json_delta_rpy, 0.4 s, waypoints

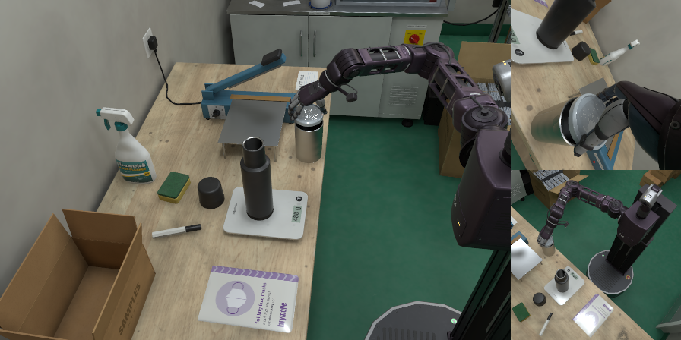R 488 -346 1066, 10 -23 -97, 94 34 2, 81, tips 12 -10 103, 18 87 105, 4 87 106, -10 83 102, -23 83 88. Camera 396 711 1916, 17 -68 -71, -98 -17 -7

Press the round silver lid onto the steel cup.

{"arm": {"position": {"x": -3.2, "y": 3.9, "z": -15.4}, "rotation": {"roll": 1.9, "pitch": -0.5, "yaw": 0.0}, "grip": 0.86, "thumb": {"thumb_x": 1.1, "thumb_y": 23.9, "thumb_z": 3.8}, "index": {"index_x": -0.6, "index_y": -12.8, "index_z": 3.5}, "middle": {"middle_x": 1.0, "middle_y": -6.5, "middle_z": 0.2}, "ring": {"ring_x": 0.0, "ring_y": -0.2, "ring_z": 0.0}, "little": {"little_x": -0.1, "little_y": 0.8, "little_z": 0.0}}}
